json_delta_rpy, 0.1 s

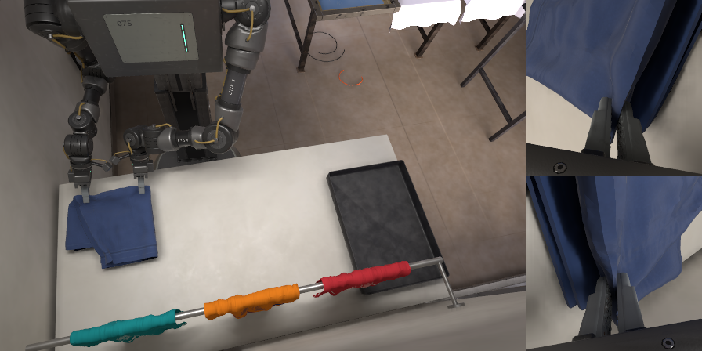R 372 -351 868, 63 -13 -77, 77 21 60, 8. L 353 -157 867, 63 -12 -77, -77 -20 -60, 8. Base. Camera 860 160 2089, -39 11 -91, 11 99 7

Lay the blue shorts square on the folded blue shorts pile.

{"right": {"position": {"x": -0.8, "y": -0.4, "z": -1.4}, "grip": 0.04}, "left": {"position": {"x": -1.2, "y": 0.0, "z": -1.4}, "grip": 0.04}}
